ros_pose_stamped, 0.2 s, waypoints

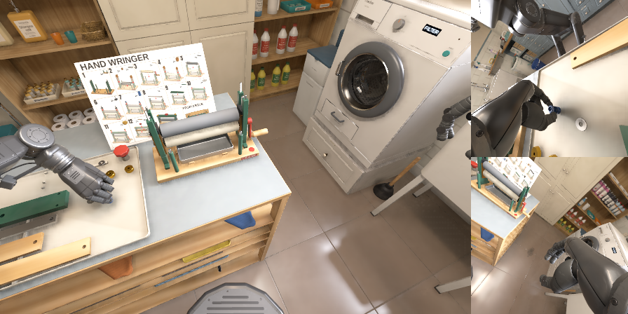R 330 -400 1163, 0 0 -100, 94 34 -1, 33, tips 15 23 125, 23 71 126, 6 71 126, -10 40 66, -22 39 59. L 383 387 873, 19 -15 -97, 63 78 0, 2, tips 15 -36 124, 15 -62 125, 7 -44 71, -10 -41 63, -21 -40 57. Base. Head 0 50. Camera 71 0 1437, 64 0 -77, 0 -100 0
right_pose: {position: {x: 0.3299, y: -0.3996, z: 1.1635}, orientation: {x: -0.575, y: -0.818, z: 0.003, w: 0.001}}
right_gripper: {position: 0.0326}
right_thumb: {thumb_x: 0.0150, thumb_y: 0.0230, thumb_z: 0.1245}
right_index: {index_x: 0.0235, index_y: 0.0706, index_z: 0.1256}
right_middle: {middle_x: 0.0063, middle_y: 0.0706, middle_z: 0.1257}
right_ring: {ring_x: -0.0101, ring_y: 0.0400, ring_z: 0.0658}
right_little: {little_x: -0.0216, little_y: 0.0392, little_z: 0.0594}
left_pose: {position: {x: 0.3832, y: 0.3868, z: 0.8732}, orientation: {x: 0.333, y: 0.935, z: -0.041, w: 0.116}}
left_gripper: {position: 0.0021}
left_thumb: {thumb_x: 0.0152, thumb_y: -0.0359, thumb_z: 0.1239}
left_index: {index_x: 0.0153, index_y: -0.0624, index_z: 0.1252}
left_middle: {middle_x: 0.0067, middle_y: -0.0435, middle_z: 0.0711}
left_ring: {ring_x: -0.0101, ring_y: -0.0406, ring_z: 0.0627}
left_little: {little_x: -0.0210, little_y: -0.0397, little_z: 0.0565}
base: {forward: 0.0000, left: 0.0000, turn_left: 0.000}
head: {pan: -0.001, tilt: 0.873}

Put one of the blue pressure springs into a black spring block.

right_pose: {position: {x: 0.3297, y: -0.4001, z: 1.1634}, orientation: {x: -0.575, y: -0.818, z: 0.001, w: 0.003}}
right_gripper: {position: 0.0316}
right_thumb: {thumb_x: 0.0150, thumb_y: 0.0226, thumb_z: 0.1245}
right_index: {index_x: 0.0235, index_y: 0.0703, index_z: 0.1256}
right_ring: {ring_x: -0.0103, ring_y: 0.0402, ring_z: 0.0649}
right_little: {little_x: -0.0212, little_y: 0.0396, little_z: 0.0585}
left_pose: {position: {x: 0.3834, y: 0.3868, z: 0.8736}, orientation: {x: 0.328, y: 0.937, z: -0.043, w: 0.115}}
left_gripper: {position: 0.0008}
left_thumb: {thumb_x: 0.0160, thumb_y: -0.0439, thumb_z: 0.1213}
left_index: {index_x: 0.0163, index_y: -0.0537, index_z: 0.1233}
left_middle: {middle_x: 0.0067, middle_y: -0.0435, middle_z: 0.0687}
left_ring: {ring_x: -0.0102, ring_y: -0.0406, ring_z: 0.0603}
left_little: {little_x: -0.0202, little_y: -0.0395, little_z: 0.0554}
base: {forward: 0.0005, left: 0.0009, turn_left: -0.001}
head: {pan: 0.004, tilt: 0.863}
